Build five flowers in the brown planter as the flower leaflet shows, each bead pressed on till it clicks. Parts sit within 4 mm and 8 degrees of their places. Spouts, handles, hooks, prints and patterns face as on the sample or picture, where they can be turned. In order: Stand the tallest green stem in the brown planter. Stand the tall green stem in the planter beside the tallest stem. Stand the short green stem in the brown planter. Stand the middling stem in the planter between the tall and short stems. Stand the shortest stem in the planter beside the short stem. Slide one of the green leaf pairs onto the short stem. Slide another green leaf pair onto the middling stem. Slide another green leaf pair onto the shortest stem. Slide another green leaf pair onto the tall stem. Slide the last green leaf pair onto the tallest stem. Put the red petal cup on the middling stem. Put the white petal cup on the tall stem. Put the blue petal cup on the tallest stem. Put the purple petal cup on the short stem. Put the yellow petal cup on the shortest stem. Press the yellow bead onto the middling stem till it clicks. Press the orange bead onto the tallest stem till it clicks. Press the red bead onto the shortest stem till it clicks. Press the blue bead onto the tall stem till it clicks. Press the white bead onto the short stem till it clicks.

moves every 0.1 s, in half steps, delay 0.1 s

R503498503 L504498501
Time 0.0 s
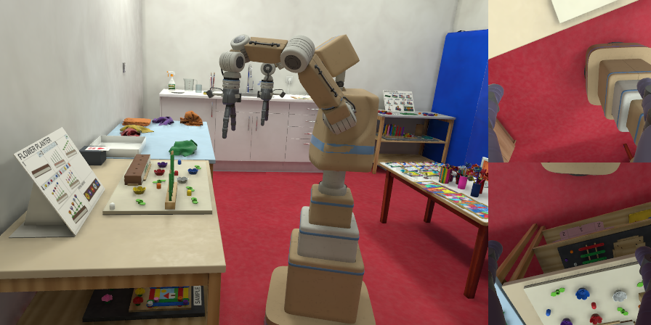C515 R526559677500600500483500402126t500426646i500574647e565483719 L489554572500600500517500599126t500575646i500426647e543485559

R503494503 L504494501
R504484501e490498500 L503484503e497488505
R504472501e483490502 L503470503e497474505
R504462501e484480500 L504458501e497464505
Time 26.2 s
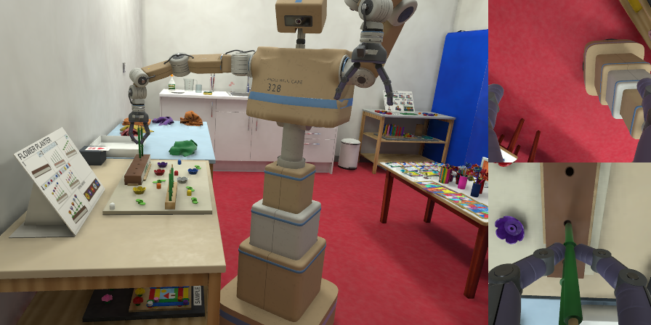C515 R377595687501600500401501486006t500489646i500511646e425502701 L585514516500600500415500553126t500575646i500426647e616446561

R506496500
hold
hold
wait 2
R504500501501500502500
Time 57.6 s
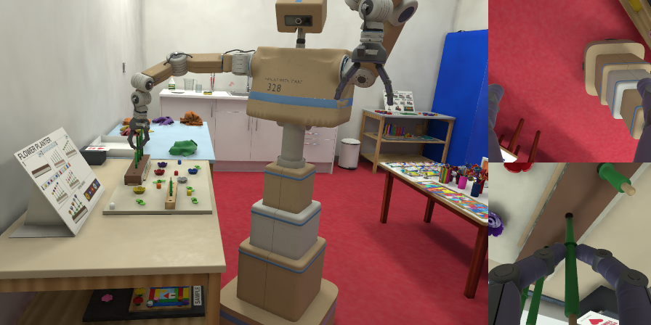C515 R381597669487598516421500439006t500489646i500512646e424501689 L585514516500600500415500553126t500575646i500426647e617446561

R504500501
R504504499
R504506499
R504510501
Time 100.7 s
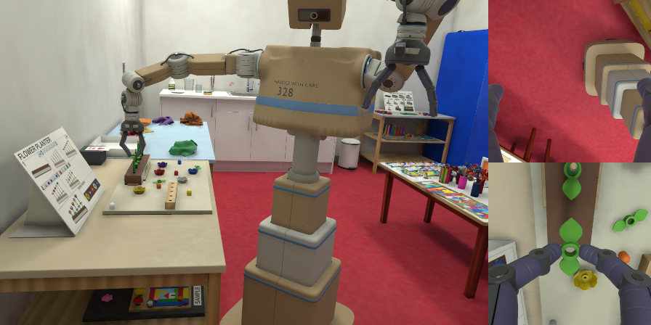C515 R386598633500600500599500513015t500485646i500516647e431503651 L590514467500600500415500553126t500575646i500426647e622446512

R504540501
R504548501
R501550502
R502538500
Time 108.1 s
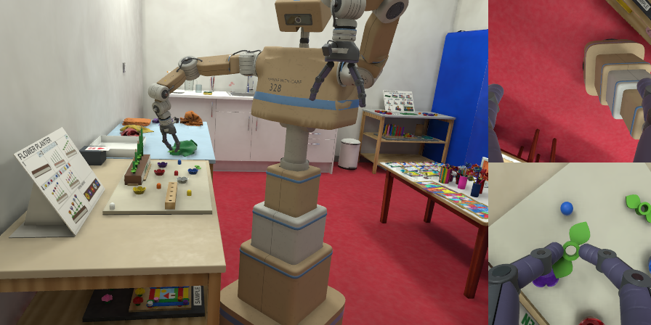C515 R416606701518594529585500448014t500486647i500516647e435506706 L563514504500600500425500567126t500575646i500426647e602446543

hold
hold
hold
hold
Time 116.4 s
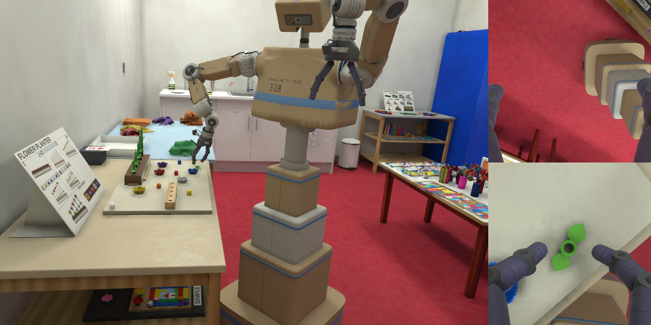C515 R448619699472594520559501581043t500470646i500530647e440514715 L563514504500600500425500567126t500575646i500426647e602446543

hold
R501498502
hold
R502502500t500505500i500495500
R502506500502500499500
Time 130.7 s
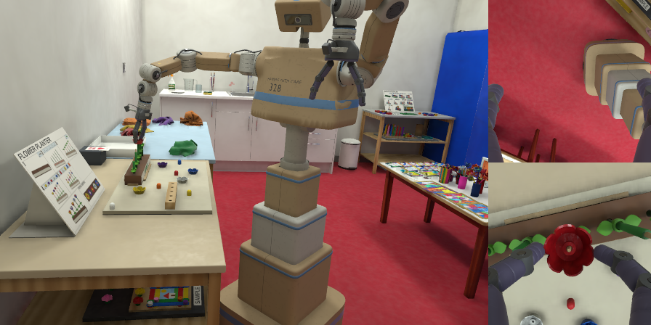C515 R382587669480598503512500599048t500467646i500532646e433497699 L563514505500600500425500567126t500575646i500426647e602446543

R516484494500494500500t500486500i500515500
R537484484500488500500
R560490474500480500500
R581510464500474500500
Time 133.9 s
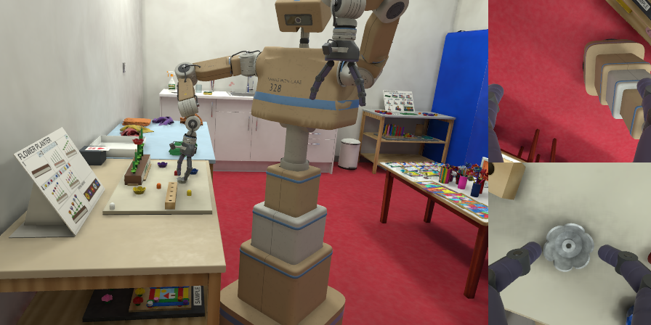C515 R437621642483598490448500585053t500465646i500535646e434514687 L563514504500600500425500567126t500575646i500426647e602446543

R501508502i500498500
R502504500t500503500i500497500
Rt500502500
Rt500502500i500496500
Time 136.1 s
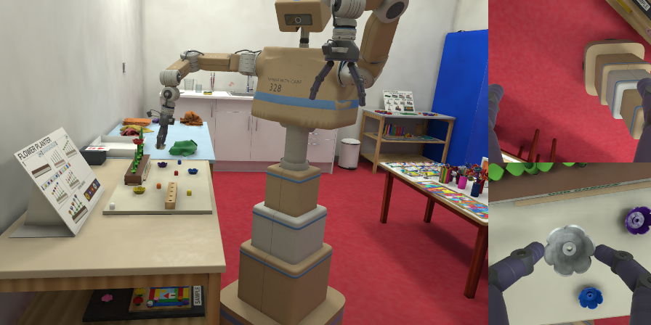C515 R404587668480598502513500599047t500468646i500531647e436496711 L563514505500600500425500567126t500575646i500426647e602446543

R416436566502550500500
R418450564501550502500
R426468556501544502500
R442488543501534502500
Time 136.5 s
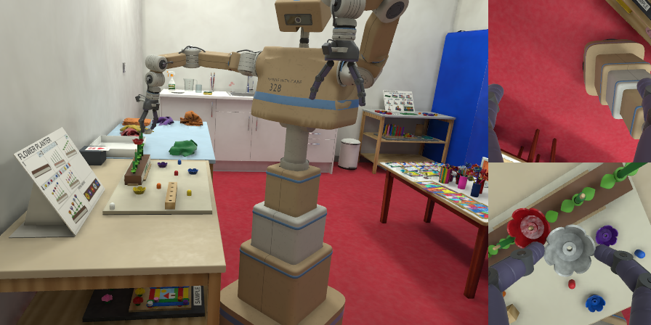C515 R388576680483598508545501589047t500468646i500531647e436493710 L563514505500600500425500567126t500575646i500426647e602446543

R465500526503520503500
R486504513503508503500
R499502504501502502500
hold
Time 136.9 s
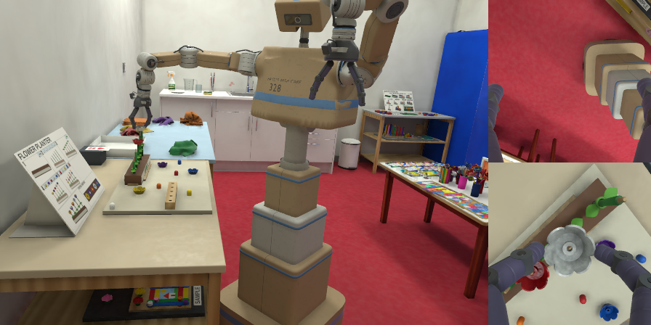C515 R379576687484598512560500580047t500468646i500531647e434493704 L563514504500600500425500567126t500575646i500426647e602446543

hold
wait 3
R504496499
hold
R504496499
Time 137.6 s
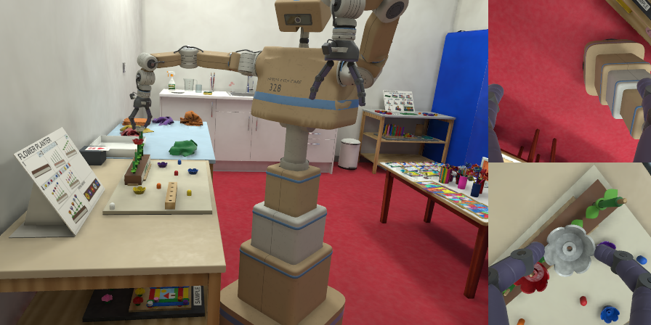C515 R379576687484598512560500580047t500468646i500531647e434493704 L563514505500600500425500567126t500575646i500426647e602446543

hold
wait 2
R504500501500502498500
R504504501
R504506499500502500500
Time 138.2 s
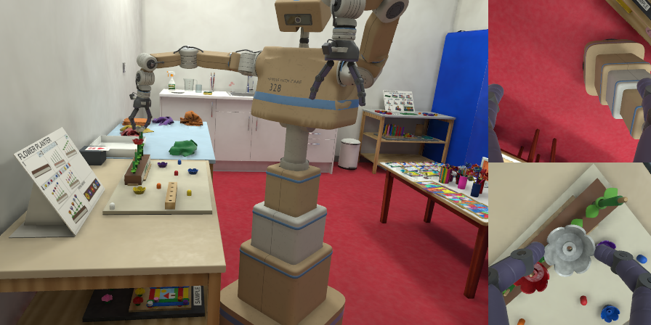C515 R379577687485598512561500580047t500468646i500531647e434493703 L563514505500600500425500567126t500575646i500426647e602446543

R504506499
R504504501
R504504501
R504506501
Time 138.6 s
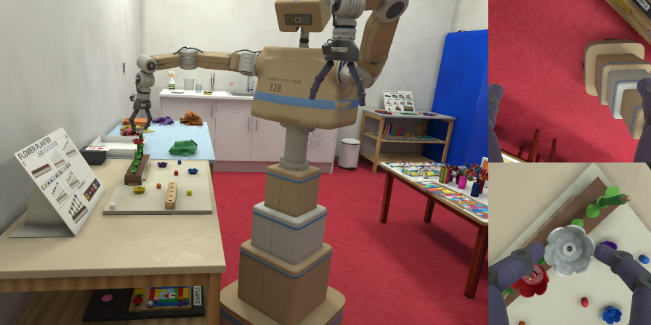C515 R379579687485598512561500579047t500468646i500531647e434495703 L563514505500600500425500567126t500575646i500426647e602446543

R504508501
R504508501
R504506499
R504504499
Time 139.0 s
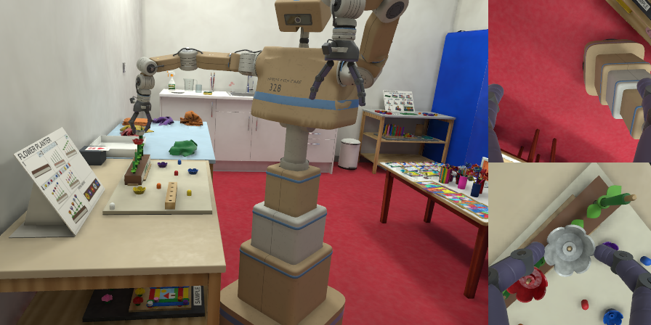C515 R379581687485598512561500579047t500468646i500531647e434495703 L563514505500600500425500567126t500575646i500426647e602446543

R504500501
hold
hold
hold
Rt500499500i500499500
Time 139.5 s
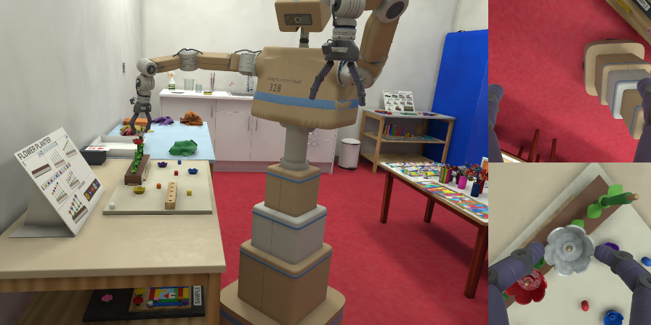C515 R379582687485598512561500579047t500468646i500531647e434496702 L563514505500600500425500567126t500575646i500426647e602446543

Rt500499500i500500501
R504494499t500498500i500502500
R504492499t500496500i500505500
R508488500t500490500i500511499
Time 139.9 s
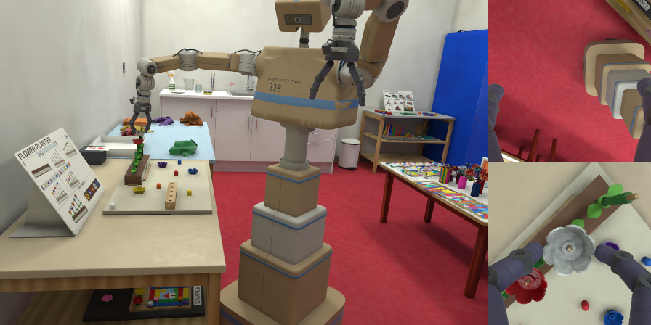C515 R379582687484598512561500579050t500466646i500532647e434496702 L563514505500600500425500567126t500575646i500426647e602446543

R515482499t500487500i500514500
R536478497500498500500
R560478492500496500500
R583496488498494500500
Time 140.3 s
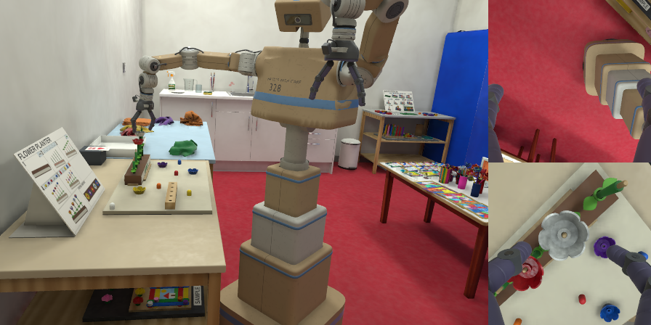C515 R386578686484598512560500580076t500453646i500546647e436494710 L563514505500600500425500567126t500575646i500426647e602446543

R597520485498494500500
R601544484500494498500
R603558482500494498500
R601566484500494498500e500514506
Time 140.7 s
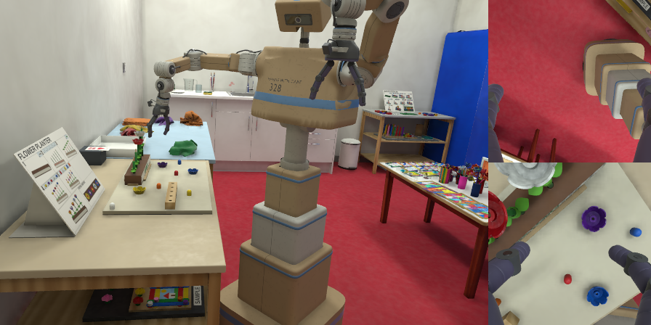C515 R404585683483598511556500583077t500453646i500547647e439497717 L563514505500600500425500567126t500575646i500426647e602446543

R601568484499494498500e497514495
R599566483499494498500e492518482
R600566486499494498500
R597566485498494500500
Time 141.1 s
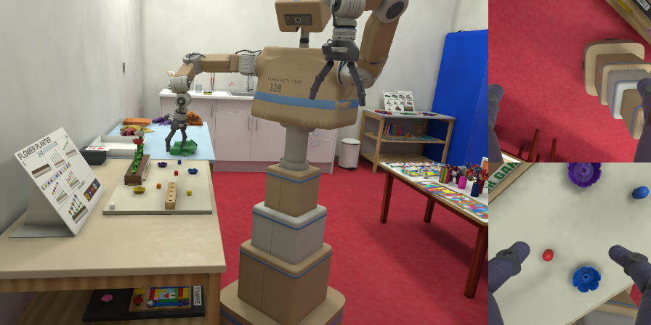C515 R425600679483598511553500585077t500453646i500547647e438500716 L563514505500600500425500567126t500575646i500426647e602446543

R592564486500494500500
R573556489500494500500
R556550491
R532534496499498498500
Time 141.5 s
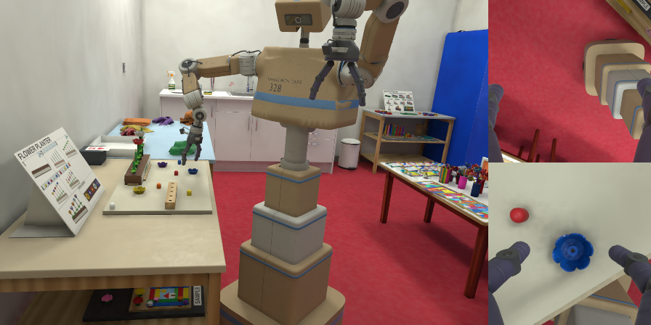C515 R442614676482598510549500587077t500453646i500547647e436508707 L563514504500600500425500567126t500575646i500426647e602446543

R513518499
R504506501
hold
hold
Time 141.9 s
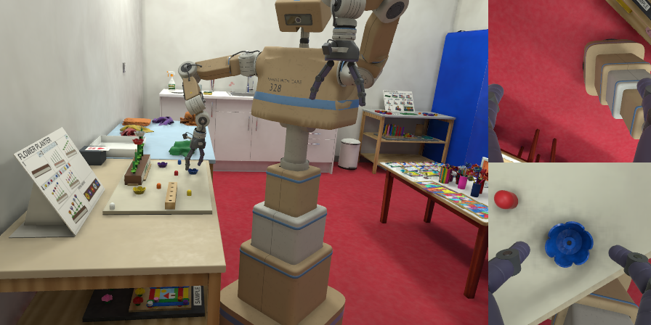C515 R445618676483598510548500588077t500453646i500547647e436512704 L563514504500600500425500567126t500575646i500426647e602446543

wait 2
R500496502
hold
R500498500
hold
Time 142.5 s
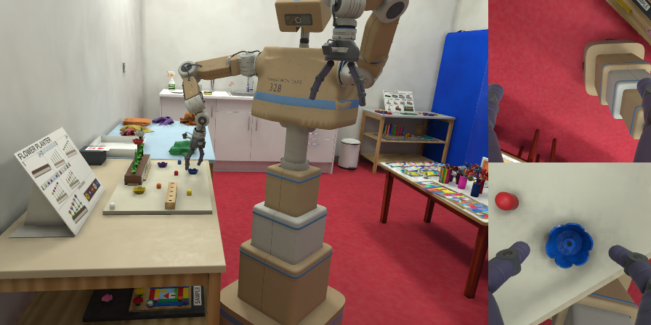C515 R444618676483598510548500588077t500453646i500547647e436512704 L563514504500600500425500567126t500575646i500426647e602446543

hold
R502502500t500507500i500495500
R503508503500502502500t500513500i500489500
R503514503i500489500
R501516502t500501500i500493500
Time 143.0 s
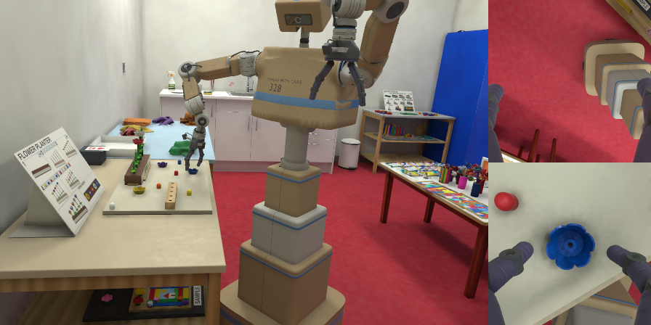C515 R444620676482598510549500587062t500462646i500540647e436513703 L563514504500600500425500567126t500575646i500426647e602446543

R502514500t500502500i500496500
R502508500t500504500i500495500
R502502500t500503499i500497499
Rt500503499i500496499
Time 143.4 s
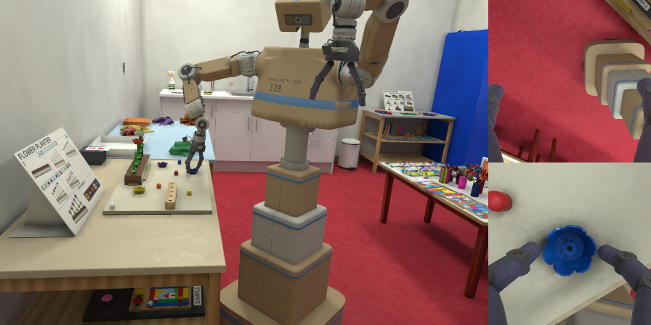C515 R444622676482598510549500587054t500465646i500535647e436514703 L563514504500600500425500567126t500575646i500426647e602446543

Rt500502500i500497499
Ri500497500
Ri500497500
Rt500502500
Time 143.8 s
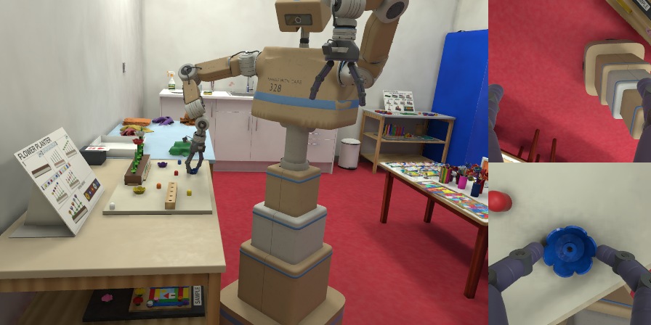C515 R444623676482598510549500587049t500467646i500533646e436514703 L563514504500600500425500567126t500575646i500426647e602446543

Ri500497500
Rt500503500
Ri500497500
R500490502i500496499
R492480506i500497499
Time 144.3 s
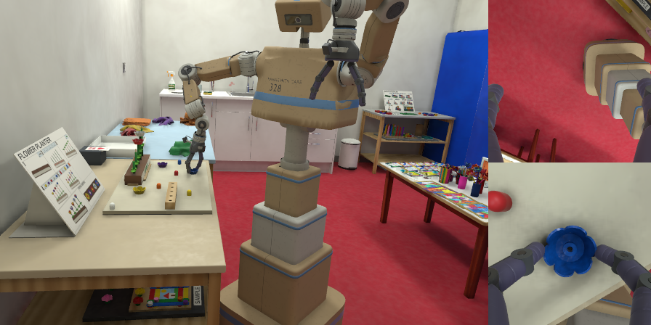C515 R444622676482598510549500587048t500468646i500532647e436514703 L563514504500600500425500567126t500575646i500426647e602446543

R474464512500502500500t500501500
R456448520500504500500i500498500
R437436528500504500500i500499500
R424428533502504500500
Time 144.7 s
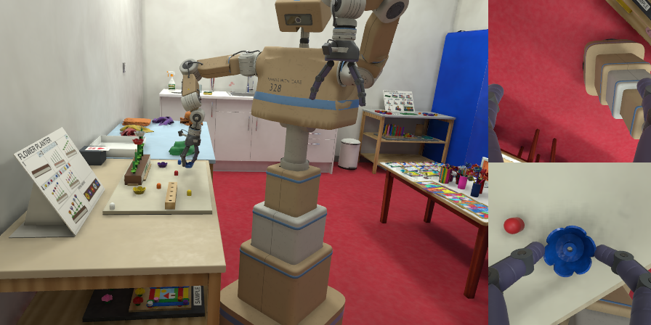C515 R437614679483598510551500586048t500467646i500532646e437509709 L563514504500600500425500567126t500575646i500426647e602446543

R421426536502504500500
R419424536500504500500
R419426536500506500500
R419426536502506500500
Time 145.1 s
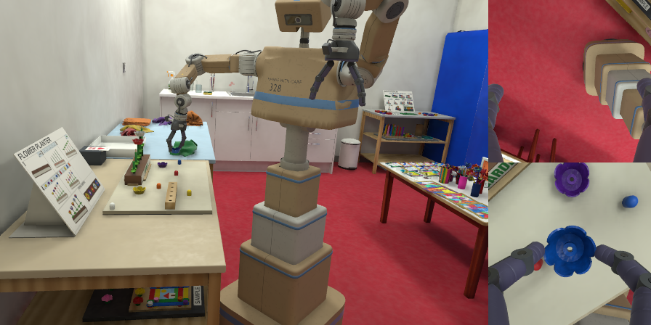C515 R419598687483598510553500585048t500468646i500532646e441501722 L563514505500600500425500567126t500575646i500426647e602446543

R419426536502504500500t500500499
R421426534501504502500
R419424536501504502500
R419430536502504500500t500502500i500498500
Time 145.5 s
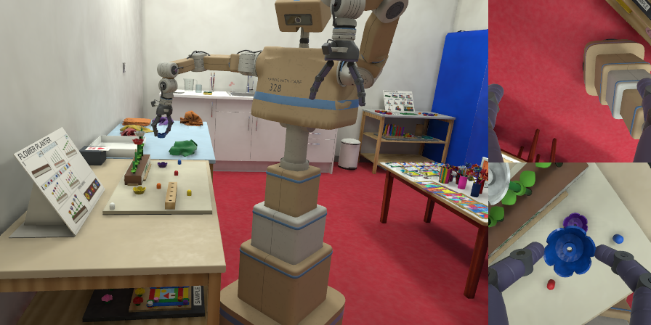C515 R398580695484598511557500582048t500467646i500532646e443497726 L563514505500600500425500567126t500575646i500426647e602446543

R415436536502506500500i500497500e480476458
R420448534e476472447
R426464531503504503500t500502500e475476442
R442484525
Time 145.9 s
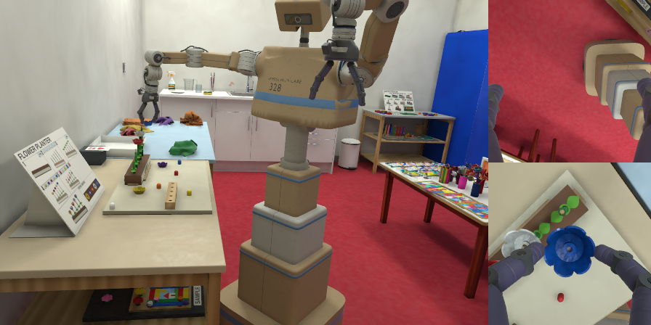C515 R383570702485598510559500581047t500468646i500531647e440493719 L563514505500600500425500567126t500575646i500426647e602446543

R466496514i500498500
R488502507t500501500i500499500
R499502504
R502500500501502502500
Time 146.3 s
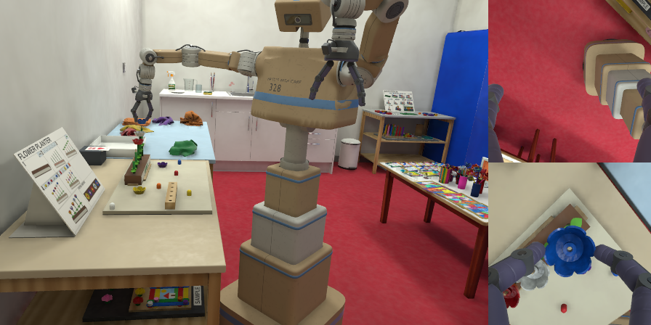C515 R376570705485598512560500580047t500468646i500531647e436492711 L563514504500600500425500567126t500575646i500426647e602446543

hold
R502496499500500502500
Ri500499500
hold
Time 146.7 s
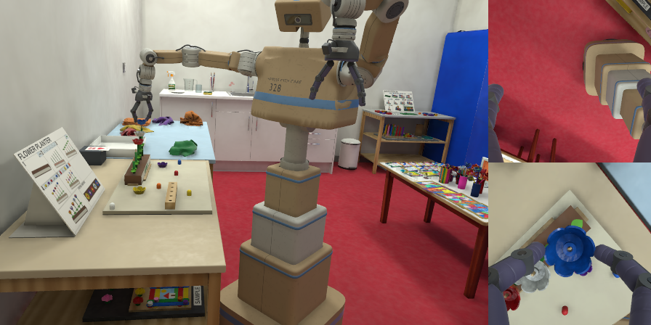C515 R376571705484598512560500580047t500468646i500531647e437492711 L563514504500600500425500567126t500575646i500426647e602446543

hold
hold
R506496500
R508496500
hold
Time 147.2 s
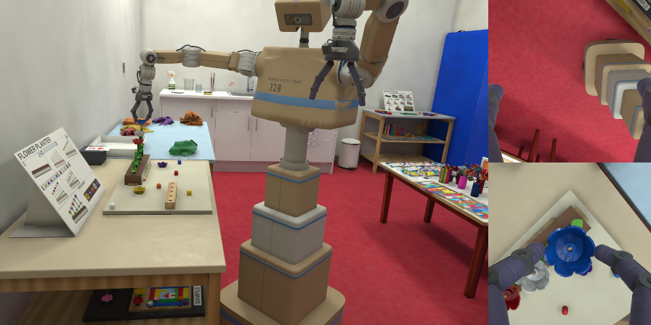C515 R376571705484598512560500580047t500468646i500532647e437492712 L563514505500600500425500567126t500575646i500426647e602446543

hold
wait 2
R504500501
R504504501
R502506499
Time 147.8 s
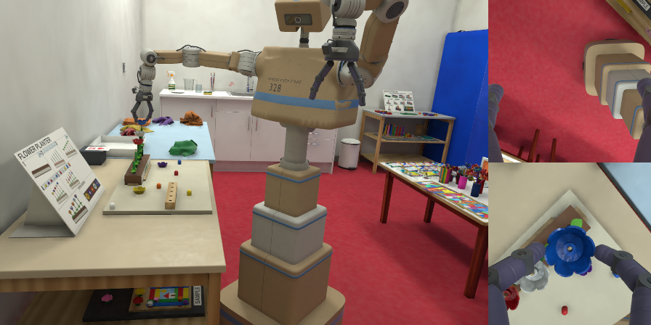C515 R376571705484598512560500580047t500468646i500532647e437493712 L563514505500600500425500567126t500575646i500426647e602446543

R502504499
R504504501
R504504501
R504506499
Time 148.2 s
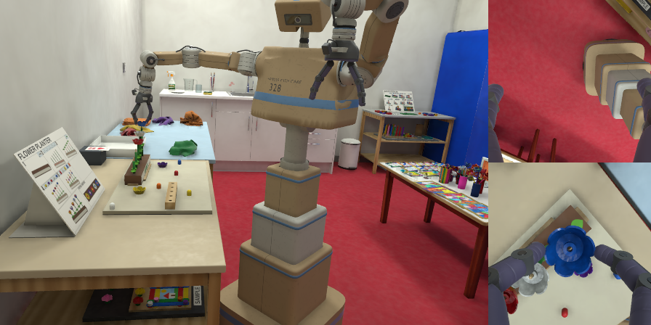C515 R376573705484598512560500580047t500468646i500531647e437493712 L563514505500600500425500567126t500575646i500426647e602446543

R504508499
R504508501
R504506501
R504504501
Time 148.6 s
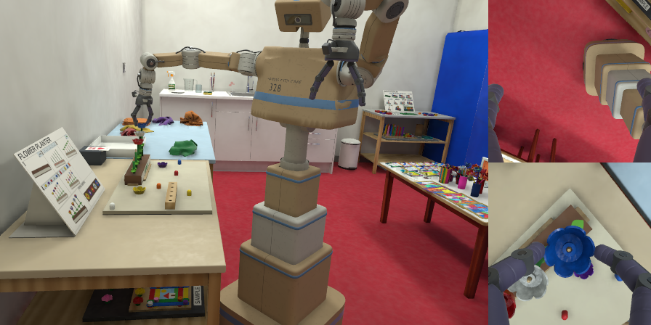C515 R376576705484598512560500580047t500468646i500531647e437494712 L563514505500600500425500567126t500575646i500426647e602446543

hold
hold
hold
R504494499500500498500t500499500i500501500
Rt500493500i500507500
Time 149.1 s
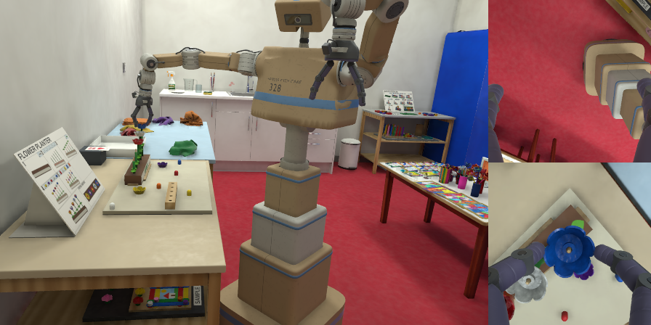C515 R376576705484598512560500580047t500468646i500531647e436495711 L563514505500600500425500567126t500575646i500426647e602446543

Rt500487500i500513500
R506494501t500486500i500514500
R508488500
R515480498500506502500
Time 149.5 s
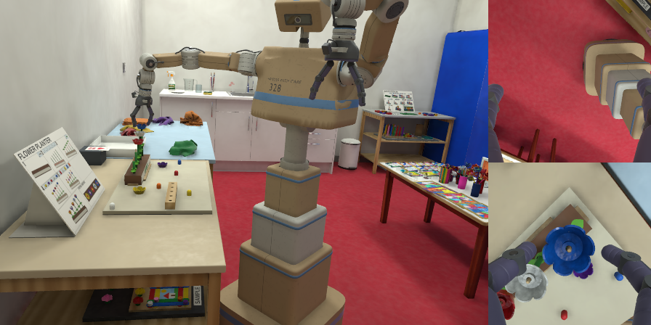C515 R376576705485598512560499580068t500457646i500542647e436494711 L563514504500600500425500567126t500575646i500426647e602446543

R533472492500520500500
R553470484500532500500e509486521
R574486477500544500500e512480526 Le494498499
R587514474500552500500e510484517
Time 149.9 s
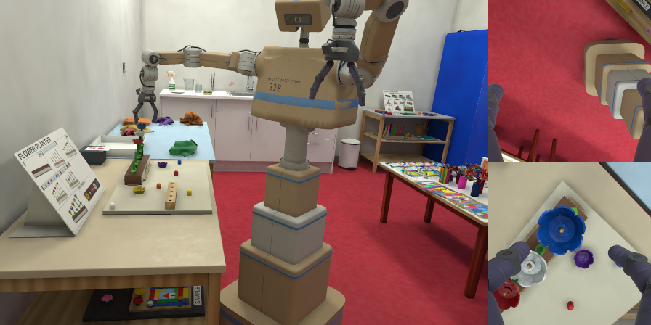C515 R384571702486598515573500568077t500453646i500546647e439491717 L563514505500600500425500567126t500575646i500426647e603445543

R584548478500550498500e504504509
R570574482499544498500e497516495
R548594487499530498500e489524485
R533606492499518498500e486536472
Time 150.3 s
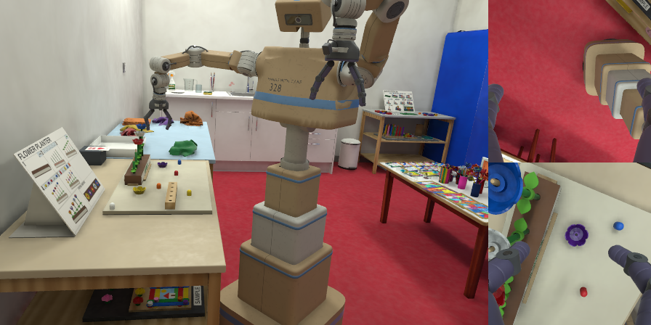C515 R400584698492598519592500539077t500453646i500546647e439494718 L563514505500600500425500567126t500575646i500426647e602446543

R519612497498510500500e487548468
R511608499e490552467
R506594500498502501500
R506576501
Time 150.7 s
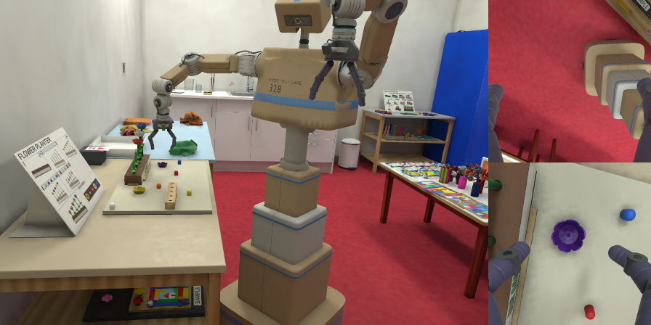C515 R404608697494598519595499533077t500453646i500546647e436504710 L563514505500600500425500567126t500575646i500426647e602445543

R504548501
R502522500
hold
R502498500
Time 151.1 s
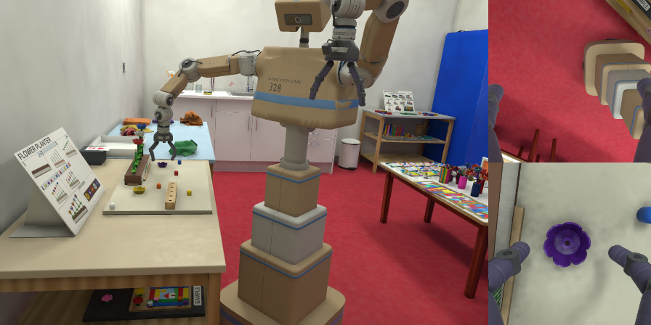C515 R404618697494598519595500532077t500453646i500546647e436508707 L563514505500600500425500567126t500575646i500426647e602445543

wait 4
R502496500
hold
R502496500
hold
hold
R502500500t500512500i500488500
R502506500
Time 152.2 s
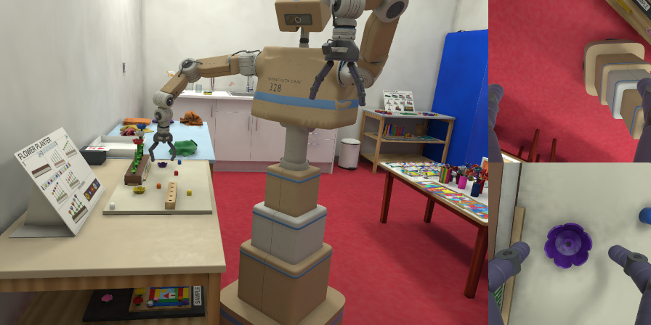C515 R403618697494598519595500532077t500453646i500546647e436508707 L563514505500600500425500567126t500575646i500426647e602445543

R502512500t500512500i500488500
R502516499502500500500t500502499i500496499
R502514499t500503499i500496499
R502508500t500502500
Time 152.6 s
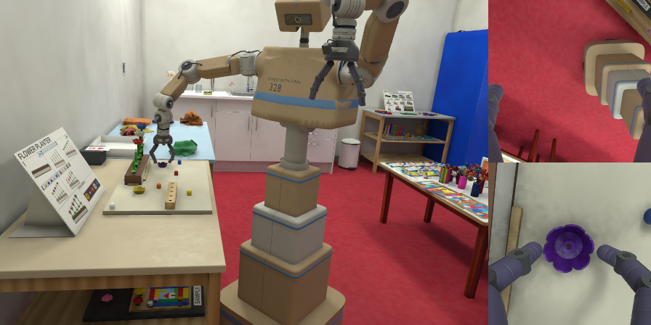C515 R403621697494598519595500532053t500465646i500534647e436510705 L563514505500600500425500567126t500575646i500426647e602445543

Rt500503500i500497500
hold
Rt500502500i500497500
hold
Ri500497500
Rt500502500
Ri500497500
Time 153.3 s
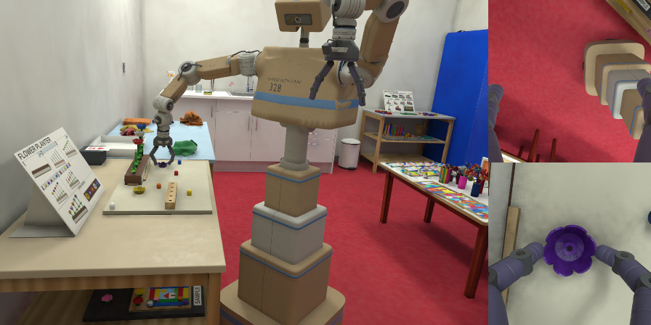C515 R403623697494598519595500532048t500467646i500532646e436511704 L563514505500600500425500567126t500575646i500426647e602445543

hold
Rt500503500i500497500
R502486500
R502470500
R504442501t500501500
R502414499i500498500
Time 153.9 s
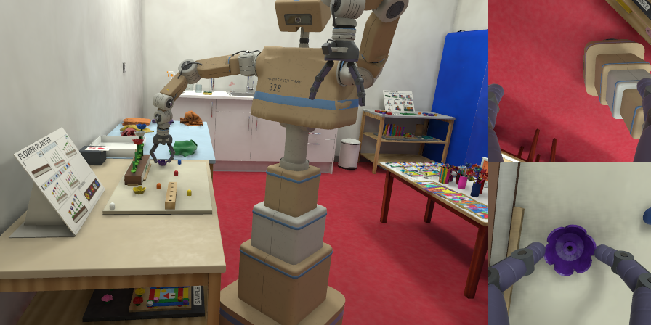C515 R403616697494598519595500532047t500468646i500532647e436507708 L563514505500600500425500567126t500575646i500426647e602445543

R501392494500498500500
R499380487500496500500
R492378475500490500500i500499500
R485390461502484499500
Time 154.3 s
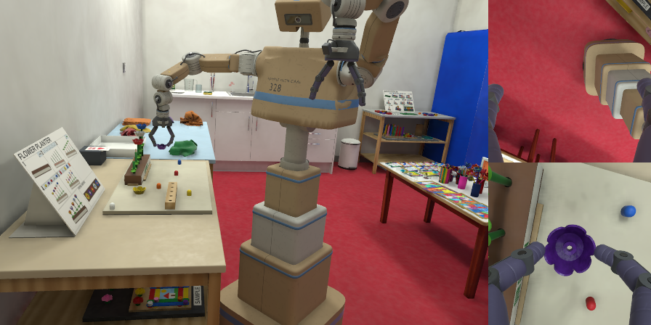C515 R402595695492598518594501535047t500468646i500532647e438500715 L563514505500600500425500567126t500575646i500426647e602445543

R474410438502476499500
R467434418502470499500e478460424
R459456399500464500500e475470401
R455474392500460500500
